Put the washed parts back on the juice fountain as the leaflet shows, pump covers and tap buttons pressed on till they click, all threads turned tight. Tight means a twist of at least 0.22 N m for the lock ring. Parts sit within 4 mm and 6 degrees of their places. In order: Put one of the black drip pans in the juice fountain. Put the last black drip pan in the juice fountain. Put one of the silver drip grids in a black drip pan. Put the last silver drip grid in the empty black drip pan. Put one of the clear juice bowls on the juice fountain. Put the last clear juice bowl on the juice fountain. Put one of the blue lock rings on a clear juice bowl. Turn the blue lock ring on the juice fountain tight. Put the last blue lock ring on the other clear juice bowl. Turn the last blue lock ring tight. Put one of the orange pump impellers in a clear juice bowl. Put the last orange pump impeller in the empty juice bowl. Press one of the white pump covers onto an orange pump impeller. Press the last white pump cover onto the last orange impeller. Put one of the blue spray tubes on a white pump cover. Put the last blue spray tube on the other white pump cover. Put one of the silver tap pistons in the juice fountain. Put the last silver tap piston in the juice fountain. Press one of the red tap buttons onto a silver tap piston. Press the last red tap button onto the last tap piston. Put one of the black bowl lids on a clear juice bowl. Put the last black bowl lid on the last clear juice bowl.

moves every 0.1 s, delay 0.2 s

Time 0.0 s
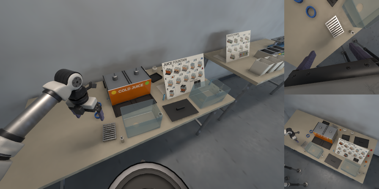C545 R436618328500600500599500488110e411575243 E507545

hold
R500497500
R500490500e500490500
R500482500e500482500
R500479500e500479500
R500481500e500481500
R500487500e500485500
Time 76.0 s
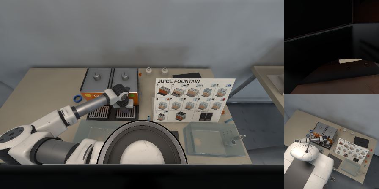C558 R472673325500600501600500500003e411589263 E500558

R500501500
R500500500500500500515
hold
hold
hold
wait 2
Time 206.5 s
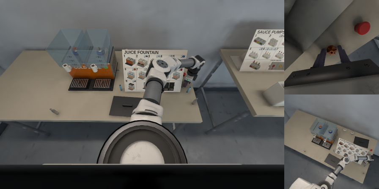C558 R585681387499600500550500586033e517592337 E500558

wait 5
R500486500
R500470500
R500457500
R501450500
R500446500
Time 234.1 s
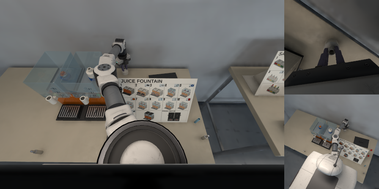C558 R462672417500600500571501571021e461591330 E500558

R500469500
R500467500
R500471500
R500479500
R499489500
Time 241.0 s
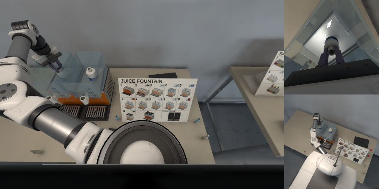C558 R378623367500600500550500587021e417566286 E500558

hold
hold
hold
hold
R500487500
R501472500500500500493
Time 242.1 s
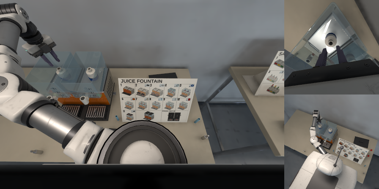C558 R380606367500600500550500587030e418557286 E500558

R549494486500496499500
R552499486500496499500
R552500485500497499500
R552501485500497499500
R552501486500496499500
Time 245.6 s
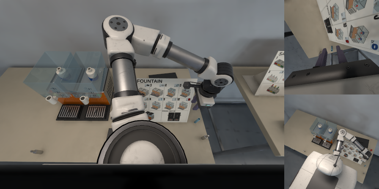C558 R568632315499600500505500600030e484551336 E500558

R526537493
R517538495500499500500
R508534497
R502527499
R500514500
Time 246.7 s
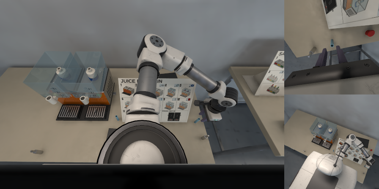C558 R586658309499600500501500600030e508567340 E500558

R500520501
R500518500
R500515499
R500509500
hold
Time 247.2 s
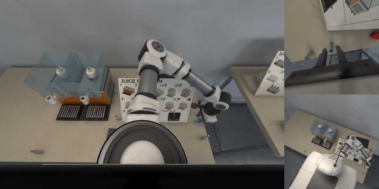C558 R586668310499600500501500600030e509573340 E500558

hold
R500499500500500500492
hold
R500500500500500500492
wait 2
R500500500500500500492
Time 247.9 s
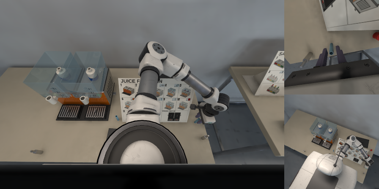C558 R585670310499600500501500600022e509574340 E500558

hold
R500500500500500500492
hold
hold
R500500500500500500494
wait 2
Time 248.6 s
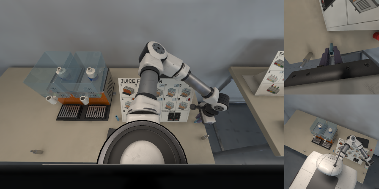C558 R585670310499600500501500600013e509574340 E500558

hold
R500488500500500500494
R500475500
R500465500
R500463500
R500477500
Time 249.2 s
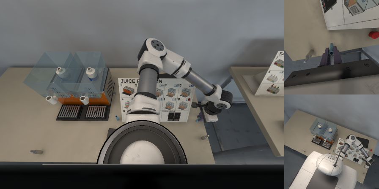C558 R586663310499600500501500600013e508571340 E500558

hold
hold
hold
R500501500
hold
R500502500
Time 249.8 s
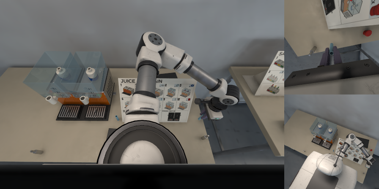C558 R586655310499600500501500600013e507565340 E500558

hold
hold
hold
B499502500
B496506500
B492512500
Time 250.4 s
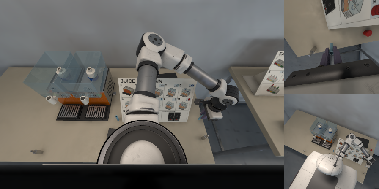C558 R586656310499600500501500600013e507565340 E500558

B489519500
B485526500
B482531500
B480535500
B479537500
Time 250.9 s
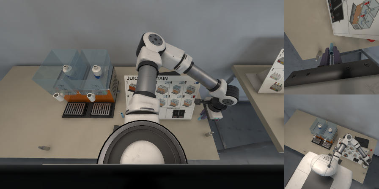C558 R585656310499600500501500600013e508565340 E500558

B478539500
B477540500
B477540499
B478538499
B480535500
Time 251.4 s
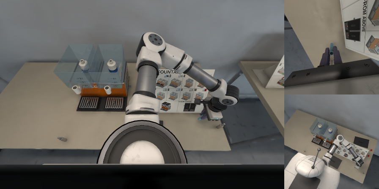C558 R586656310499600500501500600013e509565341 E500558

B482531500
B485526500
B488521500
B491515500
B495508500
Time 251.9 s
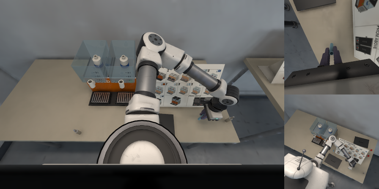C558 R586655310499600500501500600013e508565340 E500558

hold
hold
R500486500 B500500500
R500470500
R500457500
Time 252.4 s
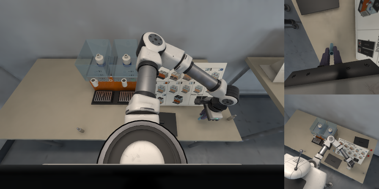C558 R585655310499600500501500600013e507565339 E500558

R500450500
R498447501
R495447503
R488449507
R481453511
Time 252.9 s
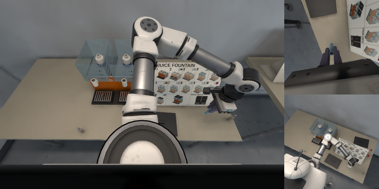C558 R585629310500600500501500600013e502552338 E500558

R472459516e463495496
R464466520e457507497
R459474524e453505493
R456480526e452500488
R455483525e452500485
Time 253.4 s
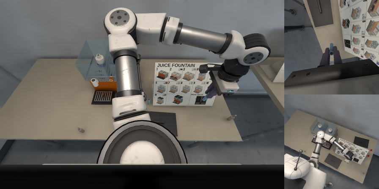C558 R571606318500600500501500600013e485546335 E500558

R455484526e455501483
R455484526e458503482
R455485526e460501479
R455486526e463495475
R455486526
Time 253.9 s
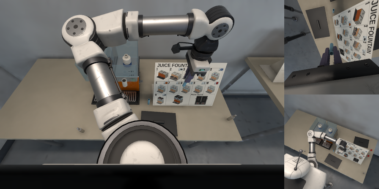C558 R546597332500600499501501600013e459547326 E500558

R454487526
R454489526
R454490526
R454491526
R454493527e481499480
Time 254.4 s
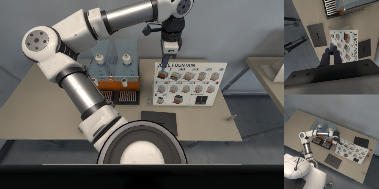C558 R521589347500600499501501600013e441547313 E500558

R453494527e485496481
R453494527e487497483
R453496527e490490482
R453497527e492490484
R453498526
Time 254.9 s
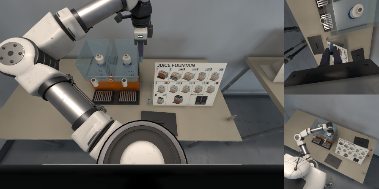C558 R495586361500600499501501600013e431548303 E500558

R453499527
R453500527
R453500527
R454500527
R454500527
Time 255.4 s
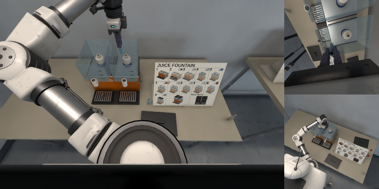C558 R468585376500600499501501600013e428547298 E500558

R453501527
R453501527
R455503527
R461511523
R468519519
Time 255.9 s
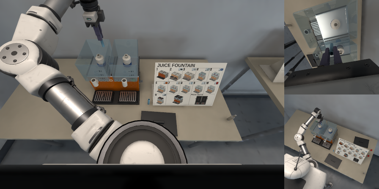C558 R442586390500600499501501600013e430549303 E500558

R479526514
R488529509
R494529504
R498525502
R500515501
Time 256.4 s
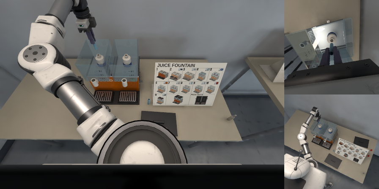C558 R429598397499600499501501600013e433555309 E500558

hold
hold
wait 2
R501499500
hold
R500499500
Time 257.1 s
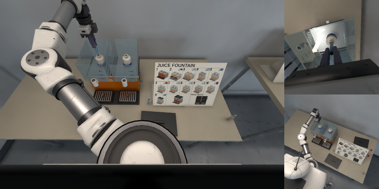C558 R429603398499600500501500600013e432558309 E500558

hold
hold
hold
R500507500
R500514499
R500515499
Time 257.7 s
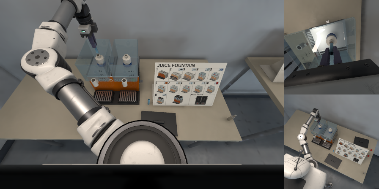C558 R429603398499600500501500600013e432558309 E500558

R500511500
R500512500
R500514500
R500510500
hold
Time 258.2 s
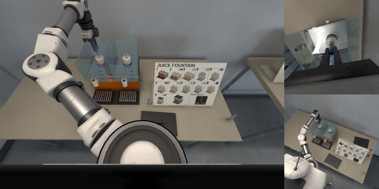C558 R429610398499600500501500600013e431562308 E500558

hold
R500501500
R500500500500499500515
hold
R499500500500500500500
hold
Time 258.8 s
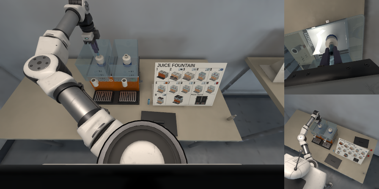C558 R429612398499600500500500600013e431562308 E500558

R500500500
hold
hold
hold
R500486500
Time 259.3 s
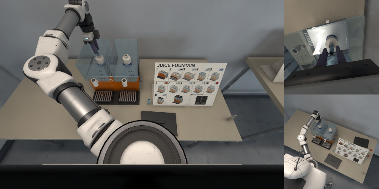C558 R429612398499600500500500600028e431562308 E500558

R501472499
R510465494500499500503
R519467488500498500500
R530479480500497500500
R539493473500497500500
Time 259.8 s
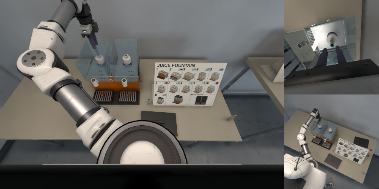C558 R432600396499600500499500600028e431557308 E500558

R543499471500496500500
R544500471500496499500
R545501470499496499500
R545501470499496499500
R544500471500496499500
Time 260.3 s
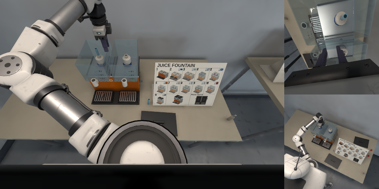C558 R453597382499600501492499600031e425554298 E500558

R544500471500496499500
R544500470499496500500
R545500470499496500500
R545500471500496499500
R544501471500496499500
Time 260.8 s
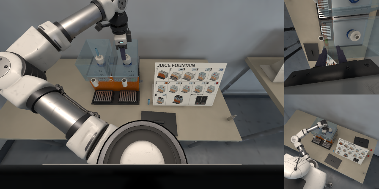C558 R477596365499600500485500599031e424551294 E500558

R544504471499496499500
R543509472499496499500
R537518475500496500500
R530527480500497500500
R522535486e504515513
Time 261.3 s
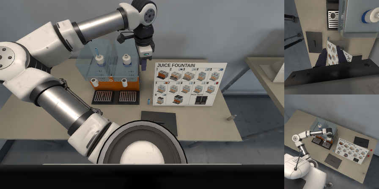C558 R501599350500600500477500597031e427547298 E500558

R515539491499499499500
R507541495
R503542498
R501543499
R500543500
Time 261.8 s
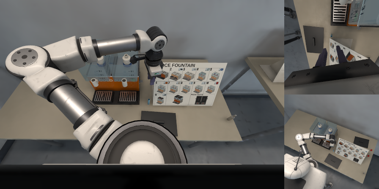C558 R510620344500600499474501597031e430554305 E500558

R499543500
R499543500501500500500
R500543500
R500541500
R500535500
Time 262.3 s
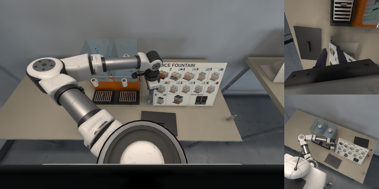C558 R510644344499600500474500597031e430565308 E500558

R500526500
R500514500
hold
hold
hold
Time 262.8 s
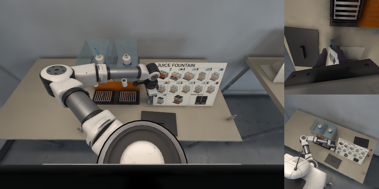C558 R510658344499600500474500597031e431574309 E500558

R500512500
R500525499e502519501
R499529499e501520500
R499524500
R500514500
hold
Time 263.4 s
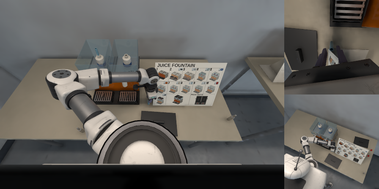C558 R510667343499600500474500597031e432580310 E500558

hold
R500499500500500500492
hold
R500500500500500500492
hold
R500500500500500500492
